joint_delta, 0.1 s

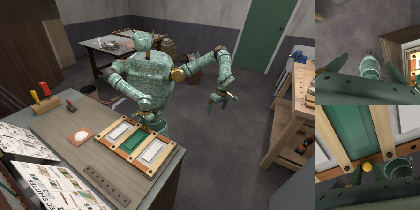R joints 115 -14 -113 75 137 -82 127, 434 126 72, -1 0 -100, -37 -93 0, 31. L joints 41 131 -39 113 149 -92 67, 282 538 217, 0 0 -100, 70 -71 0, 110. Torso joints 284. Base. Camera 1123 444 827, -75 -26 -61, -34 94 1

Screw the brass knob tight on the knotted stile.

R501501500502495501497511 L499500501500500500501500 B500500500
